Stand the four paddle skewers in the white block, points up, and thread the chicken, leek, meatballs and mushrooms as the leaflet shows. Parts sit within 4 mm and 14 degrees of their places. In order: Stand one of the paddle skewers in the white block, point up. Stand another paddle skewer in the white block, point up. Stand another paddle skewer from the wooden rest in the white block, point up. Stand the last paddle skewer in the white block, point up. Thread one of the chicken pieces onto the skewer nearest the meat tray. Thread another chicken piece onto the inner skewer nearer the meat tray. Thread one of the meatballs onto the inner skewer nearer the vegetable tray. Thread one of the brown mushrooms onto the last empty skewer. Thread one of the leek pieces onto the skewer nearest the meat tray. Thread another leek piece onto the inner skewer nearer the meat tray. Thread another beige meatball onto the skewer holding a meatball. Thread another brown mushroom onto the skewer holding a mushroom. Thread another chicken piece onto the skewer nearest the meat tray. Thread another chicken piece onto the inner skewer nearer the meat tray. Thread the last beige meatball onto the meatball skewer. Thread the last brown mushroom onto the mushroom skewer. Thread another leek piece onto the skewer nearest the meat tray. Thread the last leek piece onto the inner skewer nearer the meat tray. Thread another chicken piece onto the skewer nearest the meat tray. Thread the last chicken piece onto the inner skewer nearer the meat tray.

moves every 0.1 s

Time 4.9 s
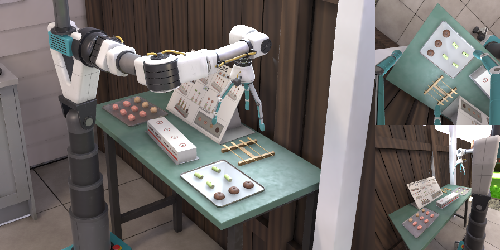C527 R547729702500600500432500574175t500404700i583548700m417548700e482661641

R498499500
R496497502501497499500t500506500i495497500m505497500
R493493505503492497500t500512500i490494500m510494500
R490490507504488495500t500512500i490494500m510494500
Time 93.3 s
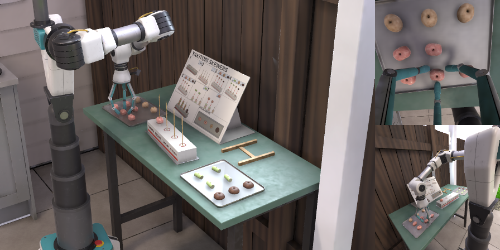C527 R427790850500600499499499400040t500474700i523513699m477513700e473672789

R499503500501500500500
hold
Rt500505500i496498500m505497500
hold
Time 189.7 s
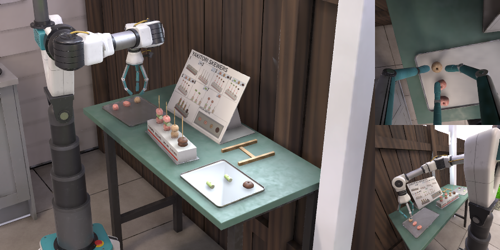C527 R439780881500600499494499400040t500473699i523513699m477513699e464683799

R500512501
R500525501501501500500
R500531501
R500525500
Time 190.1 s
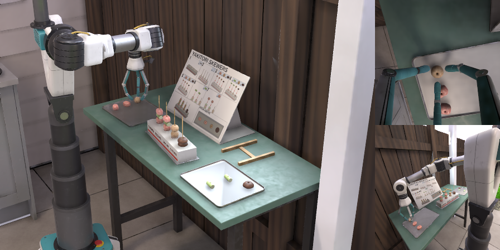C527 R440788882500600500493500400040t500473699i523513699m477513699e463687800

R499514500
hold
hold
Rt500502500i498498500m502499500
Rt500504500i496497500m504498500
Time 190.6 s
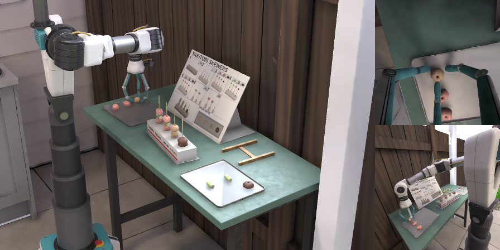C527 R440791882500600500493500400039t500474699i522513699m477513699e462690800

Rt500504500m504498500
Rt500504500i496498500m504498500
Rt500504500i496498500m504498500
Rt500504500i496498500m504498500
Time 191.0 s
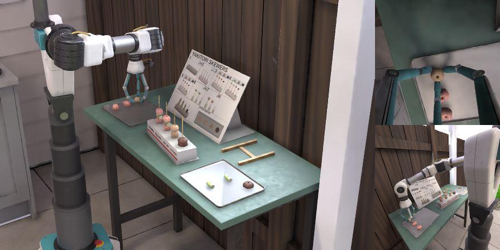C527 R440791882500600500493500400028t500479699i518510700m482510700e462690800

Rt500501500i499499500m501499500
Rt500504499i494496498m506496498
Rt500505498i491495497m508495497
Rt500507498m509495497
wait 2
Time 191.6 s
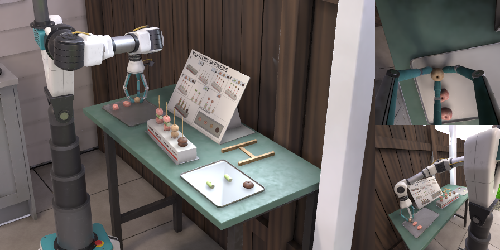C527 R440791882500600500493500400026t500480699i517510700m483510699e462690800

R499484496
R501469489
R509457473
R516456456e537462463
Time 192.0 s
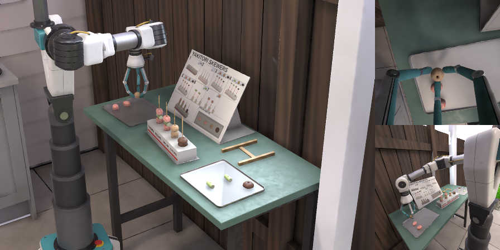C527 R442780876500600501493501400026t500480699i517510700m483510699e467684796

R521456445e541462454
R522457441499500500500
R522458439
R522457440
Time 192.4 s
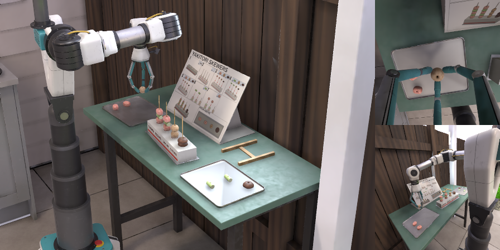C527 R449767858501600501493501400026t500480699i517510700m483510699e481670778

R522458440
R522458440
R522458441
R523459440
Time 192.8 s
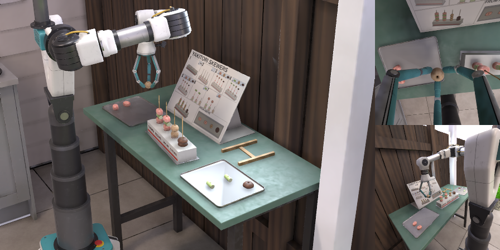C527 R457752836501600501493501400026t500480699i517510700m483510699e489660755

R523463439e509478431
R524468437
R524478435
R525487432
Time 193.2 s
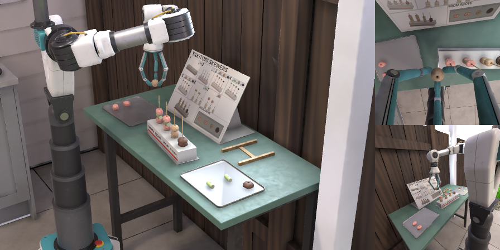C527 R467740810500600501493501400026t500480699i517510700m483510699e492653729

R526494431
R526497430e487506421
R525498430e481507422
R525499432e476509423
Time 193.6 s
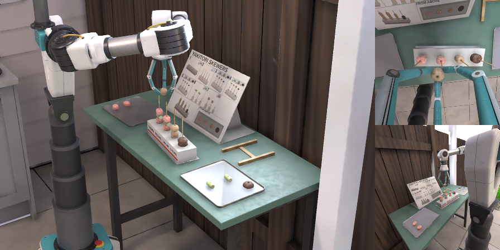C527 R476739788500600501493501400026t500480699i517510700m483510699e488655700

R522499438
R519499448
R511499468
R504499486
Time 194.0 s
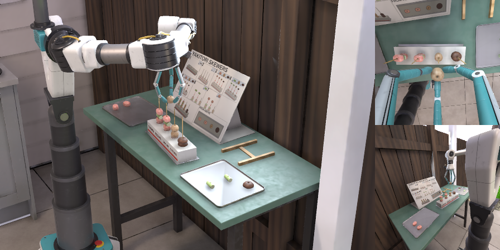C527 R484739767500600501493501400026t500480699i517510700m483510699e479659680

hold
hold
hold
hold
hold
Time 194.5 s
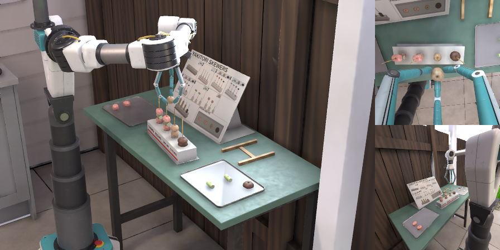C527 R484739767500600500493500400026t500480699i517510700m483510699e479659680

R499499502
hold
hold
hold
hold
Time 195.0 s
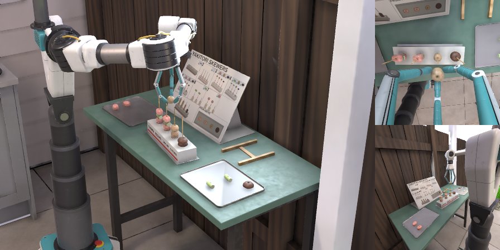C527 R484739768500600500493500400026t500480699i517510700m483510699e479659680

R505505503
R510511506
R510516506t500505499i491494497
R505516503
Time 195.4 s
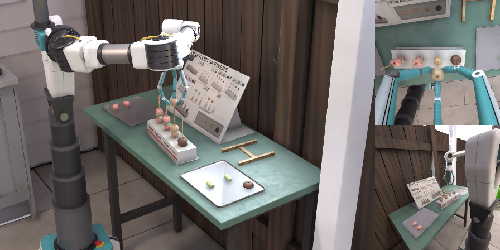C527 R487744769500600500493500400026t500480699i517509700m483510699e481661682

R500520501
R497526500
R497536500e502513500
R498543500e503516502
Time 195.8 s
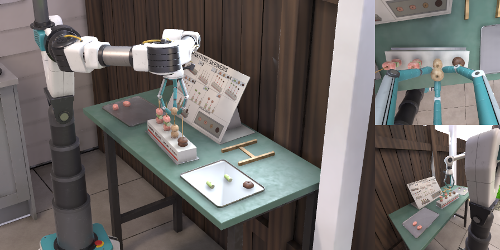C527 R487754769500600500493500400026t500480699i517509700m483510699e482664682

R498538500e502514500
R498528500
R498514501
hold
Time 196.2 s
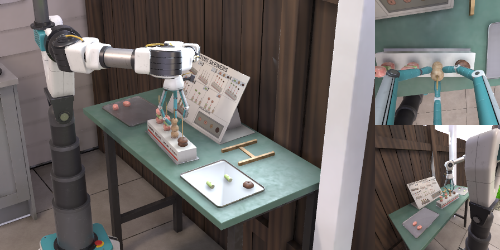C527 R487764769500600500493500400026t500480699i517509700m483510699e483668684

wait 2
Rt500505499i493497498m506497498
Rt500502500i498499500m502499500
Rt500499500i501500500m499500500
Rt500498500i501500500m499501500
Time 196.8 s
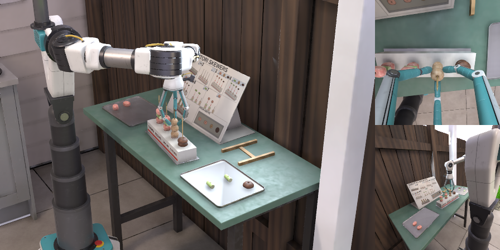C527 R487764769500600500493500400027t500480700i517510700m483510700e483668684

Rt500498500i502501500m498501500
Rt500498500m498501500
Rt500497500i503502500m497502500
Rt500497500i504502500m497502500
hold
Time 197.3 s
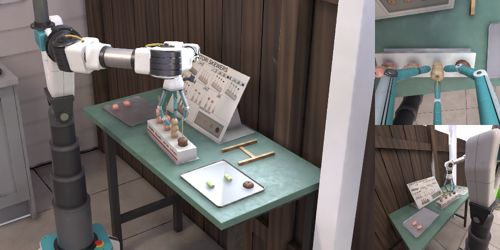C527 R487764769500600500493500400036t500475700i521512700m479512700e483668684

hold
R498496500
R498480500
R499460500
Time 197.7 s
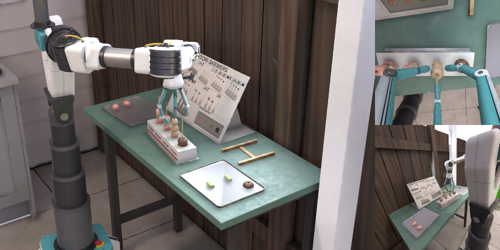C527 R487760769500600500493500400039t500474700i523512700m478513700e483668683

R502442498
R507436492t500498500i501502500m498501500e487478483
R521451476t500494500i504503500m495503500
R537473460t500495500
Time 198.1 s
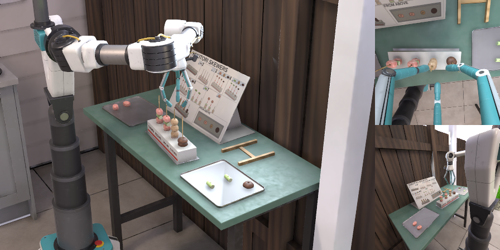C527 R490742766501600500493500400044t500471700i524514700m476514700e479661678

R548491448
R552500444
R550509445e479513472
R549519448e484511480
